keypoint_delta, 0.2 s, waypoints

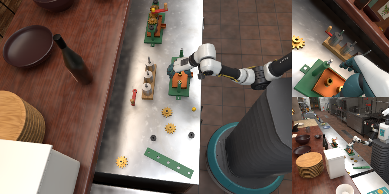R 72 1002 610, -2 100 6, -99 -3 10, 91, tips 14 -7 125, 21 97 127, 4 101 125, -13 101 122, -27 97 106. Base. Camera 1078, -10 89 44, 99 11 0

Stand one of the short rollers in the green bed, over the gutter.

R500491501505499497496499498t500500500i500504498m500500500r500500500l499503498 B500500500
